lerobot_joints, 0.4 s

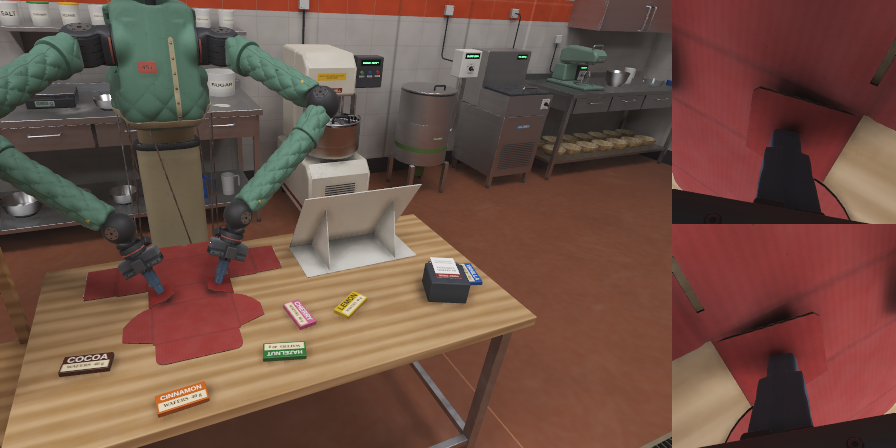R joints 75 37 -111 90 65 -31 73, 835 -106 29, 32 38 -87, 3 91 41, 0. L joints 78 32 -115 88 70 -29 70, 842 65 30, 30 -39 -87, 3 92 -40, 0. Torso joints 852. Base. Camera 1964 -63 841, -80 36 -48, 38 92 6
{"right_j1.pos": 75.2, "right_j2.pos": 36.5, "right_j3.pos": -111.2, "right_j4.pos": 90.1, "right_j5.pos": 65.5, "right_j6.pos": -31.2, "right_j7.pos": 72.9, "right_grip.pos": 0, "left_j1.pos": 77.7, "left_j2.pos": 32.0, "left_j3.pos": -114.8, "left_j4.pos": 87.9, "left_j5.pos": 69.5, "left_j6.pos": -29.5, "left_j7.pos": 70.2, "left_grip.pos": 0, "t1.pos": 851.6, "forward.pos": 0.0, "left.pos": 0.0, "turn_left.pos": 0.0}

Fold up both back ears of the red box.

{"right_j1.pos": 78.7, "right_j2.pos": 36.3, "right_j3.pos": -112.3, "right_j4.pos": 92.7, "right_j5.pos": 65.2, "right_j6.pos": -36.2, "right_j7.pos": 75.1, "right_grip.pos": 0, "left_j1.pos": 80.7, "left_j2.pos": 32.0, "left_j3.pos": -115.1, "left_j4.pos": 90.7, "left_j5.pos": 68.1, "left_j6.pos": -34.2, "left_j7.pos": 72.8, "left_grip.pos": 0, "t1.pos": 851.2, "forward.pos": 0.0, "left.pos": 0.0, "turn_left.pos": 0.0}
